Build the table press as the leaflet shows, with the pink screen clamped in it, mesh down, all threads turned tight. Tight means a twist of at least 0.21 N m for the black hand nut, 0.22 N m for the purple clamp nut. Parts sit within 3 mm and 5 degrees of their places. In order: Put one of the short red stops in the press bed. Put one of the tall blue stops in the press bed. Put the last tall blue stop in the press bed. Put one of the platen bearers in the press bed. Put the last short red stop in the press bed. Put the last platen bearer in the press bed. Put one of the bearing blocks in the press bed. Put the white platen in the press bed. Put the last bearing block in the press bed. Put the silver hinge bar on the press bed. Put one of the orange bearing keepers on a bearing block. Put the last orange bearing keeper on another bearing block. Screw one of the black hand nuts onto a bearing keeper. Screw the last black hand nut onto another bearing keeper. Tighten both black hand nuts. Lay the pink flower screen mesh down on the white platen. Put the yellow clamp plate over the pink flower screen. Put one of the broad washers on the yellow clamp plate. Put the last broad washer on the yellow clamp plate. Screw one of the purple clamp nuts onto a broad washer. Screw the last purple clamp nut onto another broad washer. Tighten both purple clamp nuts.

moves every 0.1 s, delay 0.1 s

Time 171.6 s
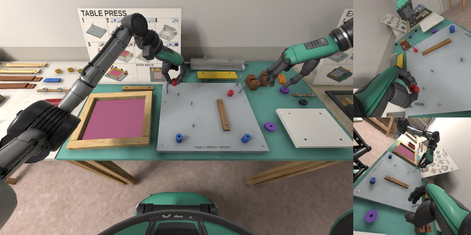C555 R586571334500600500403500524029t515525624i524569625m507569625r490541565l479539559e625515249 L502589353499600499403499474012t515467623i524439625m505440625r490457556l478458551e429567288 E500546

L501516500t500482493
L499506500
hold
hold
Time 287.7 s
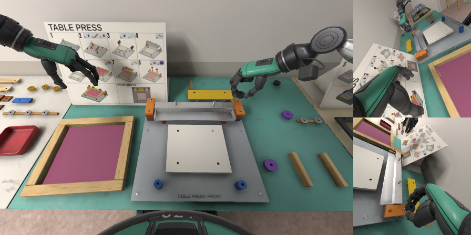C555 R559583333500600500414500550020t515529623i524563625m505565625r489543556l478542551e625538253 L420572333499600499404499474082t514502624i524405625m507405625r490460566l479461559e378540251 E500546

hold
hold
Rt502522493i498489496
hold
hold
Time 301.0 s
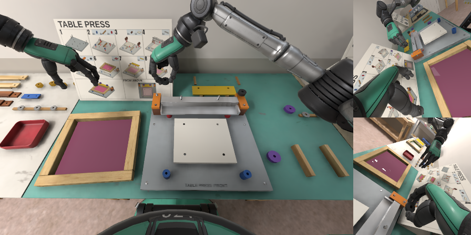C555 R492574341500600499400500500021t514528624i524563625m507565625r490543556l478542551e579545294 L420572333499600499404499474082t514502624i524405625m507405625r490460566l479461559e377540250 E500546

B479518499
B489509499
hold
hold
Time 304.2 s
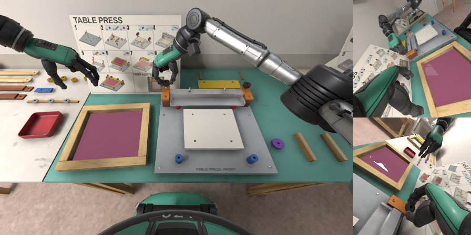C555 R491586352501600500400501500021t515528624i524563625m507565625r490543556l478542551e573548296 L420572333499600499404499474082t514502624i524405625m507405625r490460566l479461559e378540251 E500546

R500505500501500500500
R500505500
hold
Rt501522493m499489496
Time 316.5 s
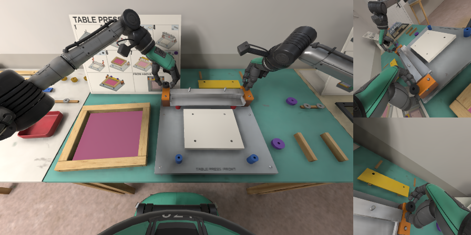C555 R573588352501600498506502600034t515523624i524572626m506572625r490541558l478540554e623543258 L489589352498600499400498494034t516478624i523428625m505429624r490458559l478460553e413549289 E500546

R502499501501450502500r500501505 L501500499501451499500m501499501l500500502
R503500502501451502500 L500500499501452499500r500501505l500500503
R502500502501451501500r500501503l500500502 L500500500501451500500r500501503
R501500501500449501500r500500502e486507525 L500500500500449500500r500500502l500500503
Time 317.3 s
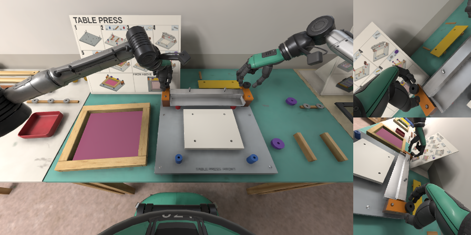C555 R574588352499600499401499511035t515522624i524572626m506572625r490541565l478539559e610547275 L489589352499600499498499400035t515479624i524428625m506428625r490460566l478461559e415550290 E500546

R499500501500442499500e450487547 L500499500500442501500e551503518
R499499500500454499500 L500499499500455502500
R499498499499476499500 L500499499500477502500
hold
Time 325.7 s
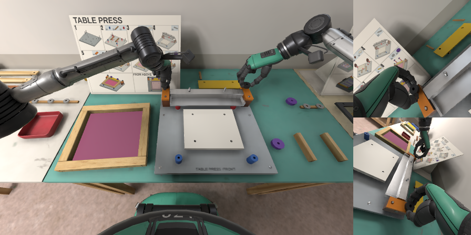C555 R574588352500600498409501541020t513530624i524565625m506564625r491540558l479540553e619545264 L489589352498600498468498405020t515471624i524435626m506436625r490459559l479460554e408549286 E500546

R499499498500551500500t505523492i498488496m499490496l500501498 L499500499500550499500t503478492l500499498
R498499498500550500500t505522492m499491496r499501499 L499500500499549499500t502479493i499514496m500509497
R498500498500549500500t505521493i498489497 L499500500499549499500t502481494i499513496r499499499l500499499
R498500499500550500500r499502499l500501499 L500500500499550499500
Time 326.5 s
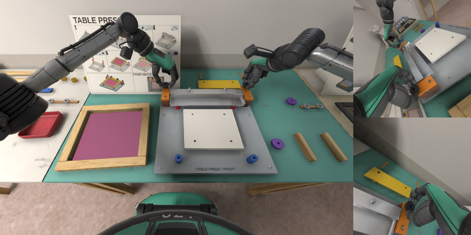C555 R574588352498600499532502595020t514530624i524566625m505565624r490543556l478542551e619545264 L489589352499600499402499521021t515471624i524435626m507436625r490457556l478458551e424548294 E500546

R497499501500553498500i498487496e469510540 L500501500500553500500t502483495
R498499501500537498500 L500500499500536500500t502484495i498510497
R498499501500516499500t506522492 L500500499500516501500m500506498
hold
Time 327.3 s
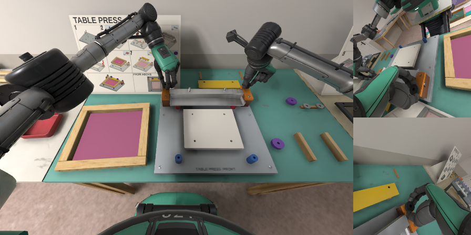C555 R573588352499600500581501558020t513530624i524566625m507565624r490543556l478542551e610548274 L490588352499600499433500575021t515472624i524436626m506437625r490457556l478458551e443542299 E500546

R498499501500497500500t500499500i500501500m500501500 L499500500500496501500t500501500i499500500m500500499
R498499501500488500500t500499500i500501500 L499500500501488501500t500502500i500499500m500499500
R499499500500478500500t500498500i500502500m500502500 L499500500501478500500t501502500i500498500m500498500e467508495
R499499500500464500500t500498500i500502500m500502500 L498500500501464500500t501502500i500497500m500498500
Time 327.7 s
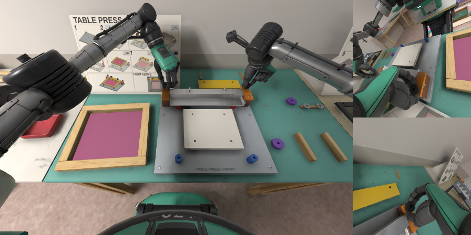C555 R573588352499600500574501567024t513528624i524567625m506567625r490543556l478542551e613547271 L490589352498600499425500566025t514474624i524434626m506435625r490457556l478458551e436544298 E500546

R500499499500451500500t500495500i500504500m500504500 L498500500501451500500t501504500i500495500m500495500r500500501
R501500498500444500500t501495500m500504500r500499502l500499501 L499500499501444500500i500495500m500494500r500503503l500500503
R502499499501443501500t502496500m500504500r500498506l501498505 L499499499501442499500m500494500r500502506l501502505e448506477
R502499500501446502500m500501500r500498505l500498504 L500499499501445499500t500501500m500497501r500501504l501503505
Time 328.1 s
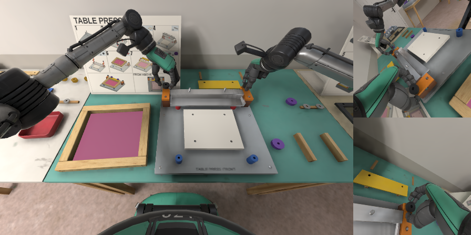C555 R573589352500600498514502599033t513523624i524571625m506572625r490542557l478542551e622543259 L489589352497600499400497503034t515478624i524429626m506429625r490459558l478458552e415549290 E500546

R502499501501449502500r500498504l501498506 L500499499501449499500r500500503l501502504
R502500501501451501500t501499501r500498504 L501500499501452499500m500501500r500500502l500500503
R502500502501452501500l501499504 L501500500501453499500r500500502l500500502
R502499502500452501500r500500502e490505519 L501499500501452500500r500500502l500500502
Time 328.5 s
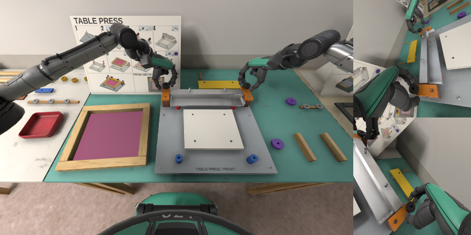C555 R574589352500600499444501583035t515522624i524572625m506572625r490539563l479539558e622543258 L489589352498600498424498435036t515479624i524428626m506428625r490460562l479460558e406548285 E500546

R501500501500448501500r500501502 L501499500501449500500r500500502
R500499501501444501500 L501500500501446500500r500500502
R499500501500442500500 L501499500501443500500r500500502
R499500501500442500500 L501500500500443501500
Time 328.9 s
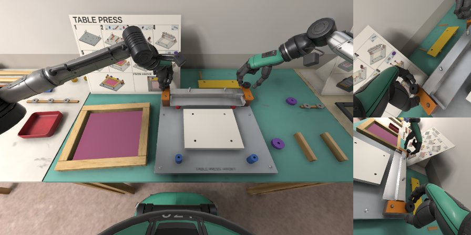C555 R574588352499600500402500521035t515522625i524572625m506572625r490540565l479539559e613546273 L489589352500600499488499401035t515479624i524428626m506428625r490460565l478461559e413549289 E500546

R499500501500442500500r500500501e452491548 L501500500500443501500
R499500500500446499500 L501499500500446502500
R499498500499465499500 L501499499500465502500
hold
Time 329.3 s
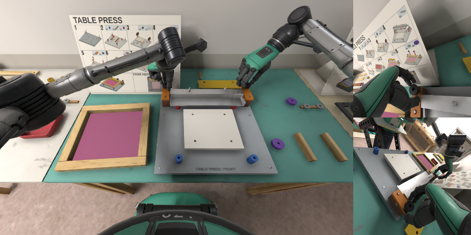C555 R573589353498600500416499446035t515522625i524572625m506572625r490540566l479539559e595543288 L490589352500600500561500421035t515479624i524428626m506428625r490460566l479461559e430552295 E500546

hold
hold
R500500499500500499500
hold
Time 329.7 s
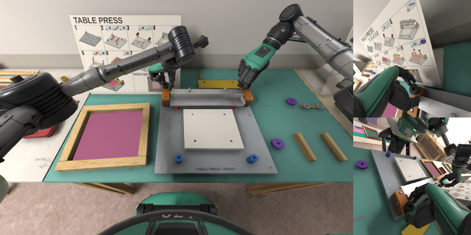C555 R573588353499600499419499442035t515522625i524572625m506572625r490540566l479539559e594542289 L490589352499600499565500424035t515479624i524428626m506428625r490460566l479461559e431552295 E500546

Rt500506500i500495500m500495500 Lt500495500i500507499m500505500
Rm500490500 Lt500490500m500510500
Rt500506500i500495500m500495500 Lt500495500i500506500m500504500
Rt500506500i500495500m500495500 Lt500496500i500499500m500505500
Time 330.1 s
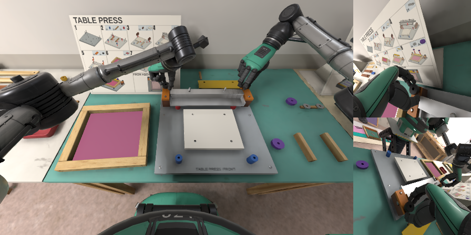C555 R573589353500600499419499442026t515526625i524568625m506566625r490540566l479539559e594542289 L490589352499600499565500424024t515473624i524433625m506434625r490460566l479461559e431552295 E500546

Rt500506498i499497499m500498499 Lt500495499i500503499m500503499
Rt501515495i499494498m500493497r500500497l500501498 Lt502482494i499509497m500509496r500500498l500500498
Rt502522493i498490497m499490496l501500497 Lt503471489i498516495m500514494r500500497
Rt502521493r500500497 Lt503469487i498516495m500515493l501500497
R500499500500512500500t503522493i498490497m499490496r500500497l501501497 L500499500500511500500i497516495r500500497
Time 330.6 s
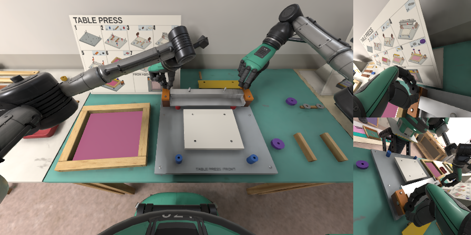C555 R573589352500600499419499442021t514529624i524566625m506564625r490540564l479539557e594543289 L490589352499600499564500424020t515470624i524434625m506435625r490460564l478461557e431552295 E500546

R501500500500532500500r500500497l501500497 L500499500500532499500t503471488m499515494r500500497l501499498e470495493
R501499499500548500500 L499499500499547499500t504472489m499514494l501499498
R501499498500554500500i499489496r500500497l500500498e547505455 L499500499500553500500t504473490i498514496r500500497l500500498
R500499498500555500500t502524491i499488496m500490496l500500498 L499500499500554500500t503475491i499514496m500512495l500500498
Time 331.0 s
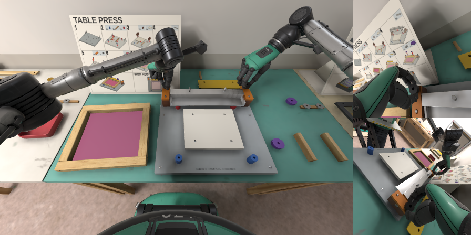C555 R574589353501600499401500487021t515529624i523566625m505564625r490540561l479539554e609546277 L490589352499600498522499402020t515470624i523434625m506436625r490460561l479460555e416550291 E500546

R500499498500555500500t503525491r500501497 L499500499500554499500t503476491i499513496r500499497l500500498
R500499498500554501500l500501498 L500500500499553499500t502478492m500511496l500499498
R500499498501551501500t504524491i498489497 L500500500499551499500t502479492i498512496m500510496
R499499498501550500500r500501499 L500500500500550499500t502480493i498511497r500499498l500499499
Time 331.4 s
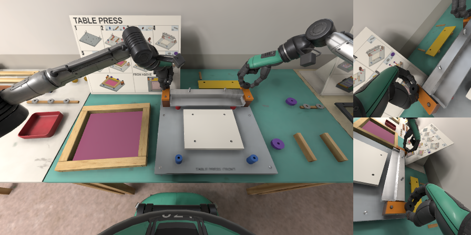C555 R574589352500600498421501561020t514529624i524565625m506564625r490540558l479540552e621544260 L489589352498600498448497415020t515471624i524434625m506436625r490459558l479459552e407549285 E500546

R498499498500549500500 L500499500500549499500t502479493l500499499
R498500498500549500500t504522493r499501499l500501499 L499499500500549499500t502477492i499512497r499499499
R498500499500550500500e499499503 L500500500499550499500
R497500499500552499500 L500499500500551499500
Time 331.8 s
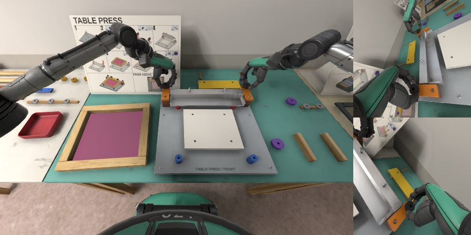C555 R574589352499600498479501598020t514530624i524566625m505564625r490541557l478541551e623542257 L489589352498600499405498469020t515471624i524434625m506436625r490458556l478458551e411550288 E500546

R497500500499553499500t504521493r500502499 L500499500500552500500
R497499500499554499500i498489497m500490496e479509534 L500500500500554500500t502478493r500499499
R497499500499555499500t504520493 L500500500500554500500
R497499500500551498500 L500499499500551500500t501479493i498511497m500509497
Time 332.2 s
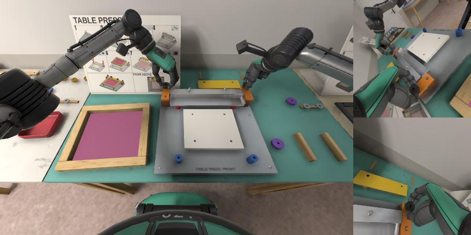C555 R573589352498600499553502585020t514530624i523566625m505564625r490543556l478541551e616545268 L489589352499600499410500543020t516471624i524435625m506436625r490458556l478458551e431547296 E500546

R498499500500533498500 L500499499499533501500
hold
R498499500t504522493 Lt501480494i498510497m500508497
L499499499501500501500m500507497
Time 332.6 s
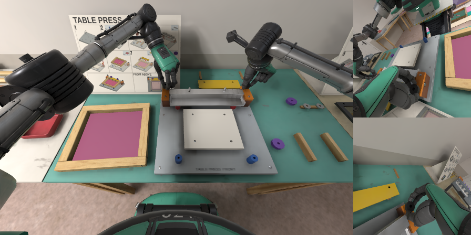C555 R573589352499600500581501558021t514529624i523566625m505564625r490543556l478541550e611547274 L490589352500600498433501574021t515471624i524435625m506437625r490457556l478458551e443543299 E500546

R498499501499500500500 Lt501481494i499509497
hold
hold
R499499500500498500500t503516495i499491498m500492497 L499499500500498501500t501485496i499507498m500505498
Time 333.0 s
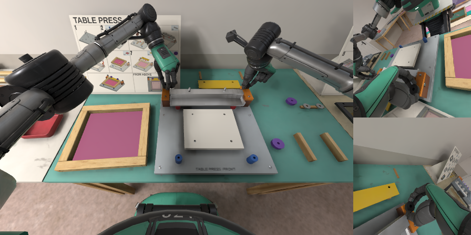C555 R573589352499600499582501558021t514530624i523566625m505564625r490543556l478541550e610547275 L490589352500600499433501574021t515472624i524435625m506437625r490457556l478458551e443543299 E500546

R499499500500495500500t501506499i500497499m500497499 L499499500500495501500t500495499i499502500m500502500
R499499500500486500500t500499500i500501500m500501500 L499499499501486501500t500501500i500499500m500499500e478503499
R499499500500476500500t500499500i500501500 L499500500501476501500t500501500i500499500m500499500
R499500500500461500500t500498500i500502500m500502500e522490474 L499500499500462500500t500502500i500498500m500498500
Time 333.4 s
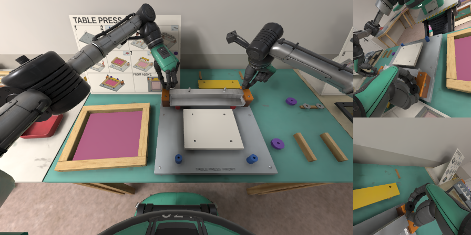C555 R573589352499600499573501568023t514528624i523567625m505566625r490543556l478541550e614546271 L490589352498600499423499564024t514473624i524434625m506435625r490457556l478458551e435544298 E500546

R500500499500449500500t500498500i500502500m500502500 L499500499500450500500t501502500i500497500m500498500
R500499498500444501500t500494500i500505500m500505500r500499501l500499501 L498500499501443500500t501505500i500494500m500494500r500501501l500501501
R501498499501443501500i500504500m501505500r500499502l500499503 L499499499501443500500i500496500m500494500r500501502l500500503e450504476
R502499500501446501500t501496500i500502500r500498506l501498506 L499499499501446499500t500503500i500497500r500500505l501502505
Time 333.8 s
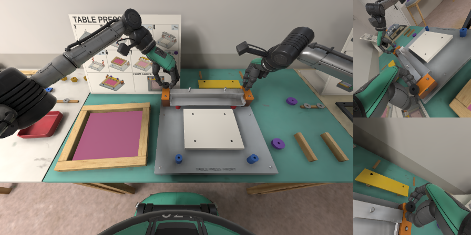C555 R573588352500600498510502599031t514524624i523571625m505570625r490543556l478541551e623542258 L489589352497600499400497499032t515477625i524430625m506431625r490458556l478459551e414549289 E500546

R503499501501450501500m501501500r500499504 L500500499501450499500m500498500r500501504l500501503
R503500501501452501500r500497504 L500501499501452499500r500501507l501502505
R502500502501452501500r500499505l500500502 L501499500501453500500t500499500
R501500502500451501500l500500502 L501499500501452500500r500501505l501501503
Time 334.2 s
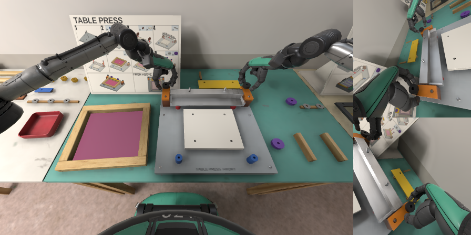C555 R574588352501600499441501581035t515522624i523572625m506572625r490540562l479539556e622543259 L489589352498600498426498433036t515479624i524428625m506428625r490459563l478461557e405548285 E500546

R501500501499447501500 L501500500501448500500r500500502l500500502
R500500501500444501500l500500502e473506540 L500500500500444500500
R499500501500442501500r500500501 L501500500500443501500
R500500501500442500500 L501499500500443501500
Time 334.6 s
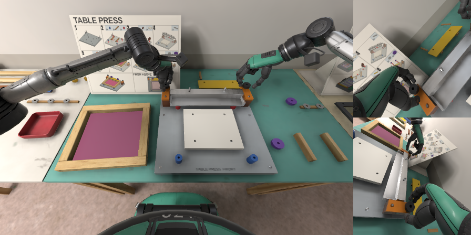C555 R574589352500600499401500517035t515522624i523572625m506572625r490540565l478539559e612545274 L489589352500600498493498400035t515478624i524428625m506428625r490460566l478461560e413549289 E500546

R499500501500442499500 L501499500500443502500
R499499500500449499500 L500499500500449502500
R499499499499470499500 L500500499500470502500
R501499499499489499500 L500500499500489502500
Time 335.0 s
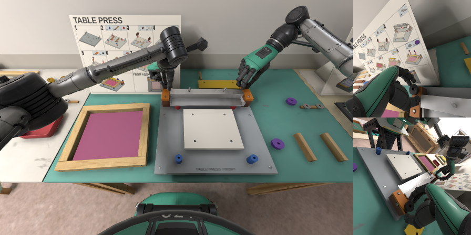C555 R573589353498600500417499445035t515522624i523572625m506572625r490540566l478539559e595543288 L490589352500600499562499422035t515478624i524428625m506428625r490459566l478461560e430552295 E500546

hold
hold
hold
Rt500501500i500499500m500499500 Lt500499500i500501500m500501500
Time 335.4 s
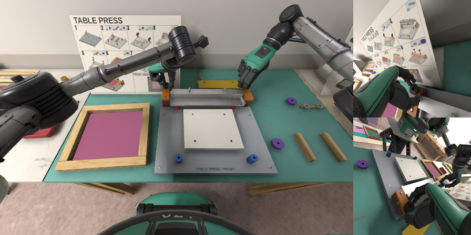C555 R574589353499600499419499442035t515522624i523572625m506572625r490540566l478539559e594543289 L490589352499600499565500424035t515478624i524428625m506428625r490459566l478461560e431552295 E500546

Rt500505500i500495500m500495500 Lt500495500i500505500m500505500
hold
Rt500505500i500495500m500495500 Lt500495500i500505500m500505500
Rt500504500i500495500m500495500 Lt500495500i500505500m500505500
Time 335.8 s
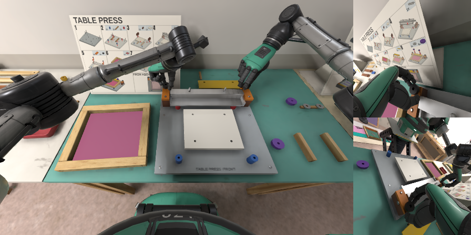C555 R574589353499600499419499442027t515526624i523568625m506568625r490540566l478539559e594543289 L490589352498600499565500424027t515474624i524432625m506432625r490459566l478461560e431551295 E500546

Rt500504500i501500500m500495500 Li499500500m500505500
Rt501507498i500496499m500497499 Lt500492498i499504499m500504498l501500499
Rt502520494i499490497m499492496r500500497l501500498 Lt502480493i498510497m500509496r500500497l501500497
R500500500500501500500t502525491i498487496m499489495 L500500499500501500500t502476491i499513496m500510495
R500500499500516499500t502519494i498490497m500491496r500500497l501501497e517501489 L500499500500516499500t502481494i499512497m500510496r500500497
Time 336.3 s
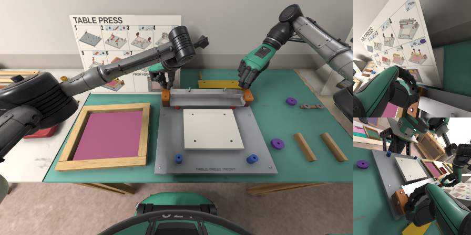C555 R574589353500600499419499442021t515529624i524566625m506565625r490540564l479539558e594543289 L490589352498600499565500424021t515470624i524433625m506435625r490459564l479461557e431552295 E500546

R500500499500537499500t502520494i498489497m500490496r500500497 L499499500500536499500r500500497l501500497
R500500499500550500500t502522493i498487497m500489496r500500497l501500498 L499499500500549500500t502481494e456494487
R500499499500554501500t503525491i498486496m499488495r500500497l500500498 L500500499500553500500r500500497
R500499498500555501500t503527490m499487495r500500497l500500498e541500454 L500500499499554499500t502478492i498512496m500510496r500500497l500500498
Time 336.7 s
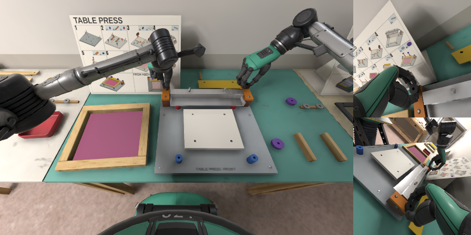C555 R574589353501600498400501501021t514529624i524565625m506565625r490540561l479540555e610546276 L489589352498600499509499400021t515470624i524434625m506435625r490460561l479461555e415550290 E500546

R500500498500555500500t504525491m500488496l500500498 L500500499499555499500t502477492i498513496m500511496l500500498
R500500498500554500500t503524492i498487496m500489496r500501497l500501498 L500500499500553499500t502478492r500499497
R500499498501552500500t504523492i498488496m500490496l500501498 L500500500500551499500m500510496l500499498
R499500498501549500500t503522493i498489497m500491496l500501498 L500500500500549499500
